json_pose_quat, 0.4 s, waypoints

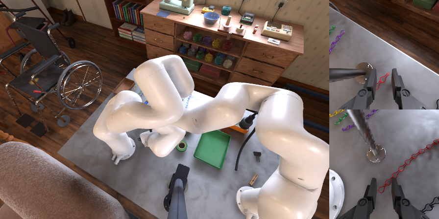R 175 237 32, 39 50 -78, 71 -69 -9, 28. L 544 232 32, 47 41 -78, 51 -85 -13, 28. Camera -95 26 795, 50 20 -84, 38 -93 0
{"right": {"position": [0.175, 0.237, 0.032], "rotation": [0.166, -0.874, -0.354, -0.290], "gripper": 0.028}, "left": {"position": [0.544, 0.232, 0.032], "rotation": [0.146, -0.914, -0.234, -0.297], "gripper": 0.028}}

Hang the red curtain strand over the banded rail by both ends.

{"right": {"position": [0.176, 0.239, 0.028], "rotation": [0.167, -0.874, -0.353, -0.290]}, "left": {"position": [0.546, 0.234, 0.028], "rotation": [0.143, -0.914, -0.234, -0.298]}}
